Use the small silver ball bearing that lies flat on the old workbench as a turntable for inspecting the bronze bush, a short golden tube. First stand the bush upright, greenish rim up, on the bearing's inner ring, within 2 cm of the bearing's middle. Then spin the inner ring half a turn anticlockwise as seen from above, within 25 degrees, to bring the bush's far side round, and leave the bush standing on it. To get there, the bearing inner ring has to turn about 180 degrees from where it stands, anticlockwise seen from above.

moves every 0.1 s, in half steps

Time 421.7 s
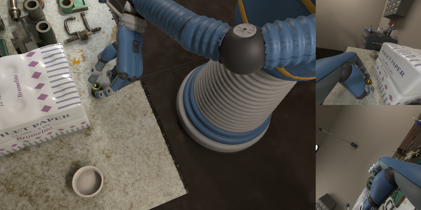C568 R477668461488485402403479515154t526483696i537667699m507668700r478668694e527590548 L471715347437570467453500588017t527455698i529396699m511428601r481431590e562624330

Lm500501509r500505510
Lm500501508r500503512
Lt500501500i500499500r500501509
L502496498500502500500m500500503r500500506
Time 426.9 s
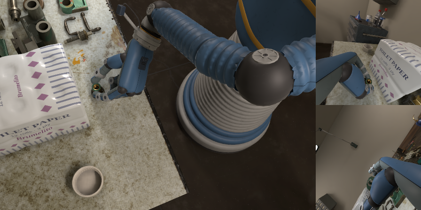C568 R477668461488485402403479515154t526483696i537667699m507668700r478668694e527590548 L471715345428569492475485596010t527451697i529402699m511428601r481431590e565613308

L502508510500452498500
L502508508500462498500
L502508508500472498500
L502502508494484496500
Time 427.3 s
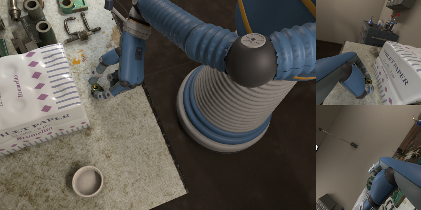C568 R477668461488485402403479515154t526483696i537667699m507668700r478668694e527590548 L470715346432569477456486589010t527451697i529402699m511428601r481431590e562618320

L502496508486492492500
L502494510480498490500
L502494512478500488500t501482495i502516495
L502494510484500492500t501494499i501506499
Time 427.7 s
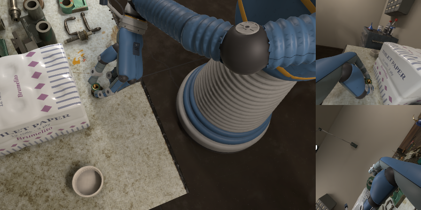C568 R477668461488485402403479515154t526483696i537667699m507668700r478668694e527590548 L470715346436571469454497589010t527451697i529401699m511428601r481431590e561619328

Lt500501500i500499500
Lt500503500i500499500
Lt500503500i500498500
Lt500504500i499497500
